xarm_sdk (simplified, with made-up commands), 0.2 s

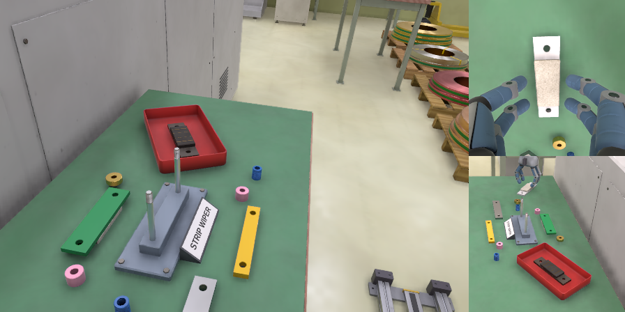R 824 126 46, 0 0 -100, 81 -59 0, 51, tips 19 -34 146, 18 33 146, -18 33 146, -18 -33 146. Base. Camera 578 185 433, 12 -83 -54, -98 -19 6
arm.set_servo_cartesian([823.7, 126.1, 45.8, 180.0, 0.1, 53.8])
arm.set_gripper_position(343)
arm.move_thumb(18.6, -33.6, 146.2)
arm.move_index(18.4, 33.3, 146.4)
arm.move_middle(-18.4, 33.2, 146.3)
arm.move_ring(-18.4, -33.3, 146.2)
base.move(0.0, 0.0, 0.0)

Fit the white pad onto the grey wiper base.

arm.set_servo_cartesian([823.7, 126.2, 39.8, 180.0, -0.2, 53.9])
arm.move_index(18.4, 33.3, 146.3)
arm.move_middle(-18.4, 33.1, 146.4)
arm.move_ring(-18.4, -33.3, 146.3)
